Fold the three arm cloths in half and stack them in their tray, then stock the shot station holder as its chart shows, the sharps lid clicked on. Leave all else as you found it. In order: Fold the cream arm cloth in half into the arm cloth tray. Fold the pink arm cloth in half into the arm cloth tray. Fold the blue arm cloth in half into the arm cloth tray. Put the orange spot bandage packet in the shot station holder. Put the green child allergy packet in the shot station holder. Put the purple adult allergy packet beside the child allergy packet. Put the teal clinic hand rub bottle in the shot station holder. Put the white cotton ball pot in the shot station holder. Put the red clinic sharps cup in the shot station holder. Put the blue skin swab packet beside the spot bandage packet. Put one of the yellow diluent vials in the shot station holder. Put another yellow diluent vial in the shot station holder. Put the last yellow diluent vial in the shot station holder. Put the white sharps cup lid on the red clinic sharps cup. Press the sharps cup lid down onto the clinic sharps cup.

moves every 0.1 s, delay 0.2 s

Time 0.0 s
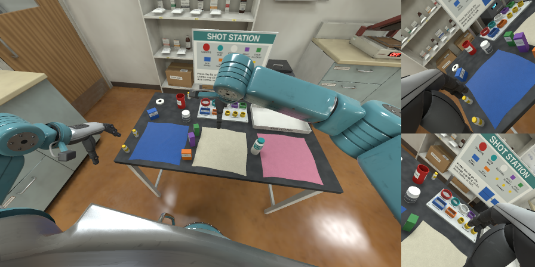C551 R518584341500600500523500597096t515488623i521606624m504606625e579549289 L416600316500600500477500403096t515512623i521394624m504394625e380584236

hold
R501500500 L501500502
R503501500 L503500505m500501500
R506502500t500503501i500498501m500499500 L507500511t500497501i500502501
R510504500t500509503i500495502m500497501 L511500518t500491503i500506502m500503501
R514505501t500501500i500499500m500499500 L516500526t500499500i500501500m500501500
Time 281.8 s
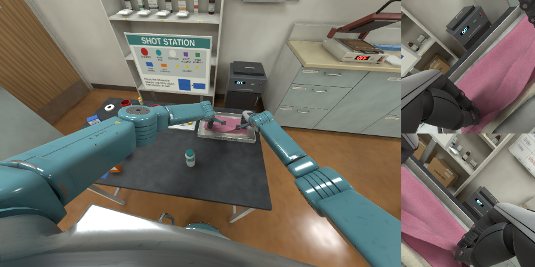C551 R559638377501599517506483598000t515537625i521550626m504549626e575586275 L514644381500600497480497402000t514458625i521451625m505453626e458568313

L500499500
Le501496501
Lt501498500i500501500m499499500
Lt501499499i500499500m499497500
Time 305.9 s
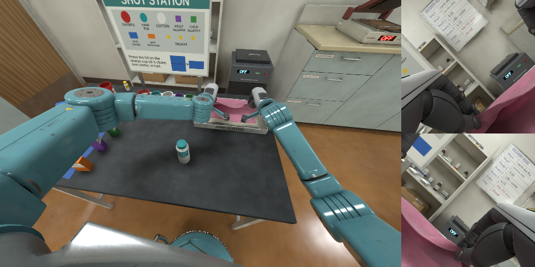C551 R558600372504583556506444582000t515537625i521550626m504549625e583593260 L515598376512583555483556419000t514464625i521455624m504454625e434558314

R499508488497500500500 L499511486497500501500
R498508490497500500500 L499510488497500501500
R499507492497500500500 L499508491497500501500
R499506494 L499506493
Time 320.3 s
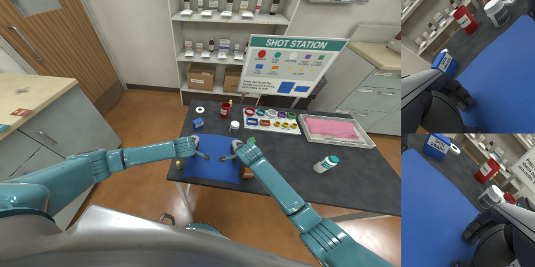C552 R538648334500600500514500599038t515520624i521574625m504574625e575606249 L491649341500600500486500401038t515480624i521427626m504426626e417593294

R500503500 Li500499500
R500504500 Lt501500500m501500500
hold
Li500498500m501499500
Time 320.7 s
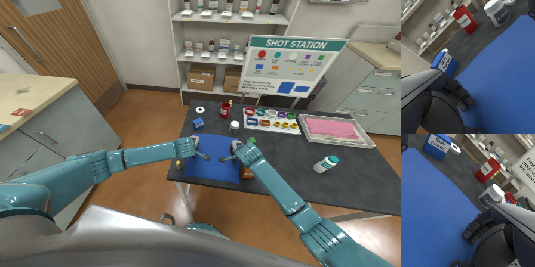C552 R539649335500600500514500599038t515520624i521574625m504574625e575606249 L491649342500600500486500401038t514480624i521427625m504426625e417593294

hold
Rt501505500i500496500m500496500 Lt501496500i500504500m500504500
R500503500
Ri500495500m500495500 Li500505500m500504500
Rt501500500i500495500m500495500 L499504499t501495500i500506500m500505500
Ri500495500m500495500 Li500501500
Ri500495500m500495500 Lt500495500m500505500
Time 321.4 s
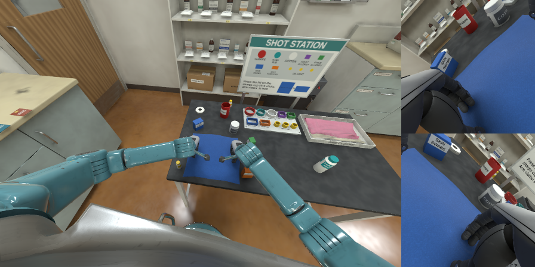C552 R539649335500600500514500599035t515520624i521570625m504571625e575606249 L491649342500600500486500401035t514479624i521428626m504430625e417593294

R500503499i500494500m500495500 Lt500495500m500505500
Ri500494500m500495500 Lt500494500m500505500
Ri500493500m500494500 Lt501494500m500505500
R500504498t500501500i500497499m500494500 L499504500t501498499m500505500
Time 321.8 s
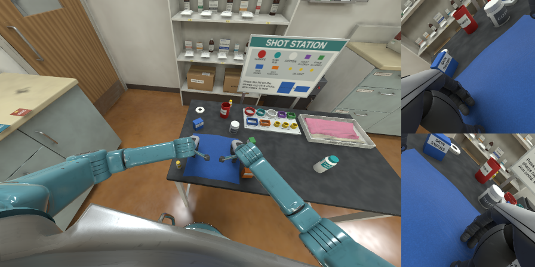C552 R539649335500600500514500599032t515519624i521567626m504566626e575606249 L491649342500600500486500401030t515477625i521427626m505436625e417593294

Rm500494500 L499503500m500505500
Rm500494500 Lm500505500
Rm500494499 Lm500505500
Rt500503500m500498499 L499503499t500501501m500505500
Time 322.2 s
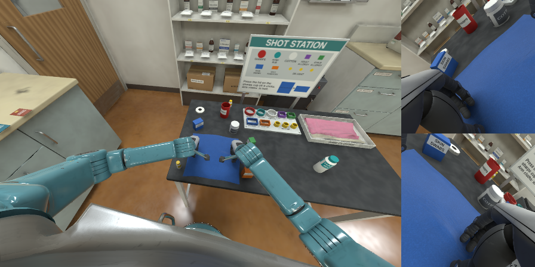C552 R539649335500600501514499599027t515520624i521566626m504559626e575606249 L491649342500600500486500401026t515476624i521428626m505442625e417593294

Rt500507499i500496499m500497498 L499504499i500501500m500501500
Rt501511498i499494498m500497498 Lt500496500i500504500m500502499
Rt501512498i499493498m500497499 L499505498t501490498i500507499m500504498
Lt501488497i500509498m500505498
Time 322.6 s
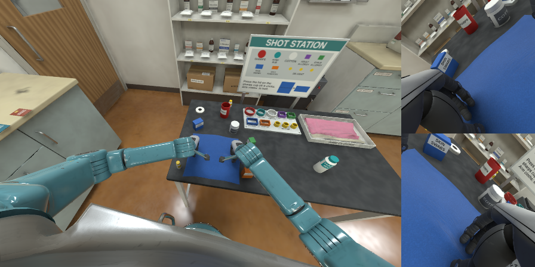C552 R538649335500600500514500599024t515521624i521563625m504556625e575606249 L491649342500600501486501401024t515475624i521429626m505445626e417593294

Ri500497500m500498500 Lm500504499
Rt501509499i500498500m500498500 Lt500495499
Ri500498500m500498500 Lm500502500
Rt501510498i500497499m500497499 Lt500498500i499506499
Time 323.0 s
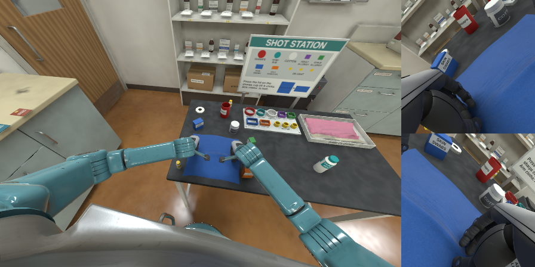C552 R538649334500600499514501599013t515526624i520556624m504553624e575606249 L491649342500600501486501401008t516465622i521433625m505449624e417593294

Rt501510498i500497500m500497500 Lm500502500
R500500501500500500500t501510498 L500500501500500500500t499502502i500497501m500502501
Ri500498500m500498500 Lt499502502m500502501
Rt500506499i500497500m500497500 Lt499500502
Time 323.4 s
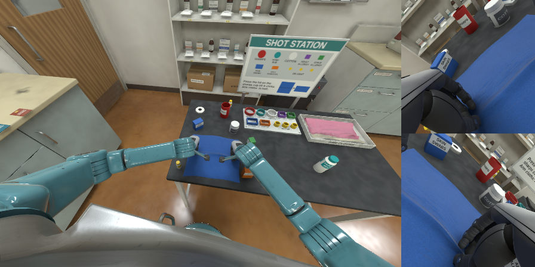C552 R538649334500600499514501599005t515531623i521553623m504549624e575606249 L491649342500600501486501401003t516462622i521436625m505452624e417593294

Lt499497501
Rt500504499i500497499m501497499 Lt499496500
Rt500505499i500496499m501496499 Lt499495500
R500501500 Lt500494500
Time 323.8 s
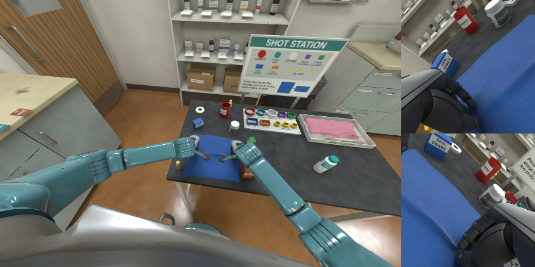C552 R538649334500600499514501599000t516536623i521551624m504548625e575606249 L491649342500600501486501401005t516463625i521433626m505453625e417593294

Lt500493500
Rt500506499i500496499m500496499 Li500502500m500499500
Rt500507498 L499501499t500504498i500510500m499488502
Ri500495498 L498498497499500501500t500503498i500512500m500494500
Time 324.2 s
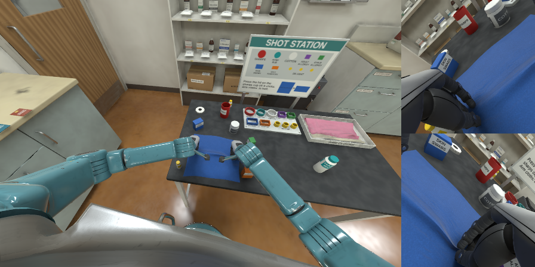C552 R538649334500600500514500599000t516536623i521551624m505547625e575606249 L491649342501600501486501401003t515460626i521432626m505452625e417593294

Rt500508498i499495498 L499497497t499508498i500505499m500491499
Rm500497498 L499497499t499511500i500495500m500488499
Lt500514500i500487500m500486500
L500500500t500516500i500483500m500485500
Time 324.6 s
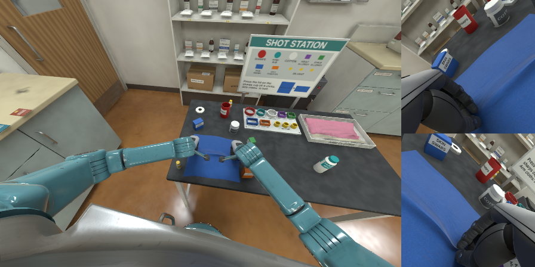C552 R538649334500600500514500599000t516536624i521550624m504546625e575606249 L490648341500600500486500401007t515465624i521442625m504443625e417593294

Lt500517500i500483500m500484500
Lm500488500
hold
hold
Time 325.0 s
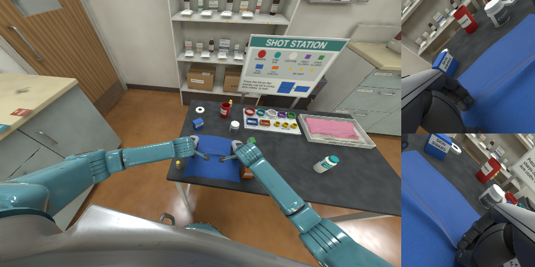C552 R538649334500600499514501599000t515536624i521550625m504546625e575606249 L490648341500600500486500401046t515484624i521422626m504423625e417593294

hold
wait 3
L500502500
L500504500
L500505500
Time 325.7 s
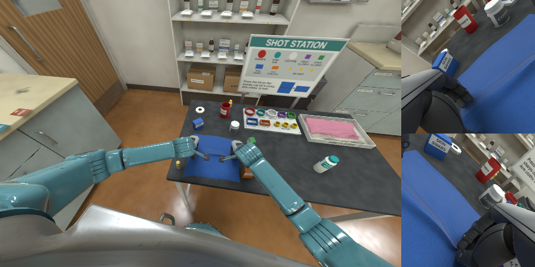C552 R538649334500600499514501599000t515536624i521551625m504546625e575606249 L490648341500600500486500401054t515488624i521419626m504419625e417593294

L500505500
L500506500
hold
Li500499500
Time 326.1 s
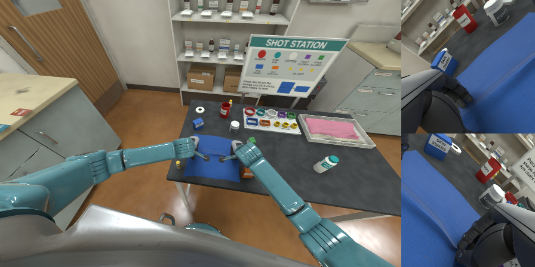C552 R538649334500600500514500599000t515536624i521551625m504546625e575606249 L490649341500600500486500401054t515488624i521419626m504419625e417593294

Lm500498501
Lt501498501
L500505499i500498500
Lt501498500
Lt501496500i500503500m500503501
L500504499i500505500m500505500
Lt501495500i500505500
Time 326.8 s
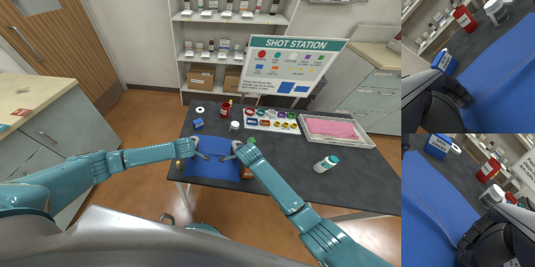C552 R538649334500600500514500599000t515536624i521551625m504546625e575606249 L490649341500600500486500401054t514488625i521419625m504420625e417593294

L500505499t500495500i500505500m500505500
Li500505500m501500500
L499505498i500505500
Lt501494500i500506500
Li500501500
hold
